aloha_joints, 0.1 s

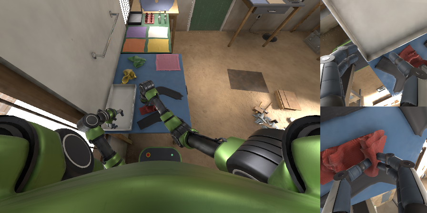R joints -36 21 85 13 -100 115, 500 50 819, 11 -42 -90, 22 -87 43, 8, tips 0 -12 144, 12 13 145, -12 13 146. L joints 34 -24 140 43 -91 125, 342 285 882, 13 -7 -99, 84 -51 15, 66, tips 0 42 146, 12 -41 147, -12 -41 147. Torso joints 589. Base. Head 0 63. Camera 95 1 1575, 45 0 -89, 0 -100 0
[0.598, -0.413, 2.448, 0.752, -1.583, 2.185, 0.53, 0.000, 0.042, 0.146, 0.012, -0.041, 0.147, -0.012, -0.041, 0.147, -0.635, 0.366, 1.479, 0.235, -1.743, 2.009, 0.06, 0.000, -0.012, 0.144, 0.012, 0.013, 0.145, -0.012, 0.013, 0.146, 0.589, 0.000, 0.000, 0.000, 0.001, 1.101]

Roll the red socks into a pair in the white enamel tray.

[0.599, -0.413, 2.447, 0.753, -1.583, 2.185, 0.52, 0.000, 0.042, 0.146, 0.012, -0.041, 0.147, -0.012, -0.041, 0.147, -0.708, 0.393, 1.402, 0.133, -1.733, 1.985, 0.04, 0.000, -0.010, 0.143, 0.012, 0.011, 0.145, -0.012, 0.011, 0.146, 0.589, 0.000, 0.000, 0.000, 0.003, 1.100]
